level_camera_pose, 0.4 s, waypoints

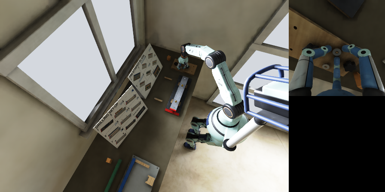R 337 1201 973, 1 100 -2, -93 1 38, 33, tips 0 -25 146, 21 12 146, -21 12 146. Base. Camera 1238, -3 88 47, 100 3 0
R584800493501600498407501538033t500500500i500500500m500500500 B500500500

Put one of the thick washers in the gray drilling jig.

R584800493501600500407501537024t500504500i496498500m504498500
